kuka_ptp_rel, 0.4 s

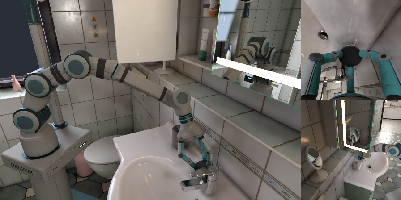R joints -25 28 27 65 -31 45 19, 768 166 930, 44 -20 -88, 83 45 32, 59, tips 0 -38 178, 35 19 178, -36 20 178. Camera 816 -493 1500, -36 84 -41, 92 38 -2

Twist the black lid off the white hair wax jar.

PTP_REL {A1 0.85, A2 3.00, A3 -0.48, A4 -2.21, A5 0.05, A6 -0.92, A7 -0.52}
GRIP(45.0)
